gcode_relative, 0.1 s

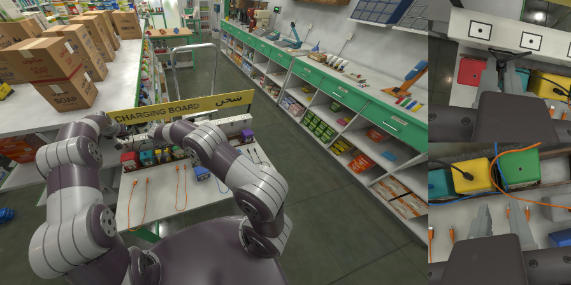R 557 73 195, 48 1 -88, 2 -100 0, 26. L 655 279 229, 49 1 -87, 3 -100 0, 11. Base. Camera 18 -20 771, 64 -19 -74, -29 -96 0

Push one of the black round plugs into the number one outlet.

T1 G91 G1 X-9.7 Y-29.0 Z7.4 A0.0 B1.3 C0.0 S25.7
T2 G91 G1 X11.5 Y-0.4 Z-11.0 A0.0 B0.0 C0.0 S0.0
